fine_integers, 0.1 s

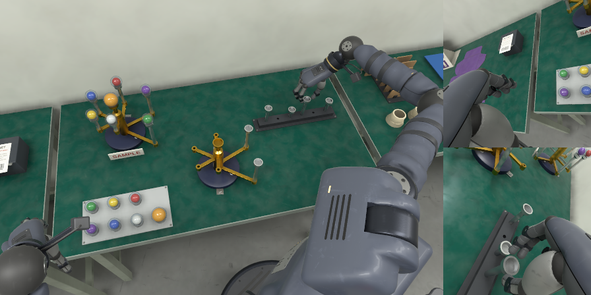R 460 -510 122, 0 0 -100, 51 86 0, 30, tips 15 24 124, 23 68 126, 7 69 125, -10 40 66, -22 39 60. L 474 381 311, 0 0 -100, -100 0 0, 96, tips 15 12 123, 21 -106 124, 4 -106 125, -13 -107 122, -28 -104 102. Base. Camera 98 242 1008, 39 -36 -85, -67 -74 1
45996,-50962,12187,-8231,-30311,24,2956,1522,2387,12421,2327,6777,12570,657,6909,12506,-1014,3989,6585,-2170,3872,5994,47391,38062,31144,22210,-22212,-1,9600,1509,1204,12307,2108,-10569,12422,400,-10622,12529,-1251,-10690,12154,-2810,-10438,10221,0,0,0

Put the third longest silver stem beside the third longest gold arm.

45949,-50980,11563,-8234,-30313,28,2148,1520,2772,12421,2327,6187,12571,657,6424,12506,-1019,3982,6580,-2119,3920,5955,47394,38093,31127,22210,-22211,0,9600,1509,1204,12307,2108,-10569,12422,400,-10622,12529,-1251,-10690,12154,-2810,-10438,10221,0,0,-2
